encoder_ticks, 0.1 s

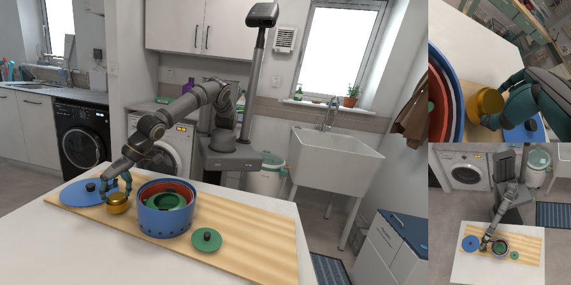R joints 25 49 -25 71 6 29 22, 503 -415 59, 0 0 -100, 45 -89 0, 29, tips 13 9 104, 13 64 105, 5 37 54. Torso joints 544. Camera 1037 -278 422, -92 22 -33, 19 97 12
2332,2605,1763,2857,2117,2375,2304,29,13,9,104,13,64,105,5,37,54,544

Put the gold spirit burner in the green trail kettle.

2327,2558,1755,2830,2108,2447,2297,14,13,18,103,13,56,104,5,38,53,544
